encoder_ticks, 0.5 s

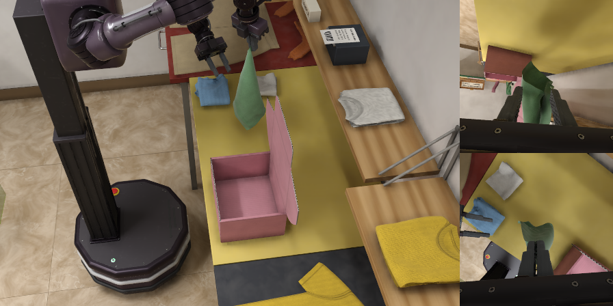R joints 121 17 -119 94 -59 21 -52, 537 -23 401, 16 13 -98, 65 -76 0, 2. L joints 66 64 -117 103 6 18 55, 449 118 195, 33 -82 -47, 93 38 -1, 41. Torso joints 908. Base. Camera 287 -1337 1397, 8 66 -75, 99 -14 -1
3424,2242,699,3114,1379,2284,1461,2,2797,2773,721,3225,2118,2249,2669,41,908,0,0,2048

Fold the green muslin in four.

3424,2242,699,3114,1379,2283,1460,0,2797,2773,721,3225,2118,2249,2669,41,908,0,0,2048
